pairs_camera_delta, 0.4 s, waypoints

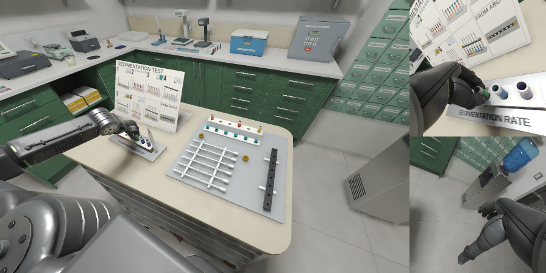R 475 150 246, 0 71 71, 85 -38 37, 81, tips 13 -10 103, 18 89 104, 3 90 105, -11 90 102, -24 88 86. L -313 -1 672, 4 68 74, 6 73 -68, 9, tips 13 -28 104, 20 -50 106, 5 -50 105, -9 -35 48, -19 -34 44. Base. Head 29 45. Camera 1396, 0 -71 -70

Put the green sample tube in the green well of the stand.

R: position x=+0 y=+0 z=+0 middle middle_x=+0 middle_y=+0 middle_z=+0 | L: position x=+0 y=+0 z=+0 grip=+1 thumb thumb_x=+0 thumb_y=+0 thumb_z=+0 index index_x=+0 index_y=-1 index_z=+0 middle middle_x=+0 middle_y=-1 middle_z=+0 ring ring_x=+0 ring_y=+0 ring_z=+0 little little_x=+0 little_y=+0 little_z=+0 | base forward=+0 left=+0 turn_left=+0.0 | head pan=-0.1 tilt=+0.0
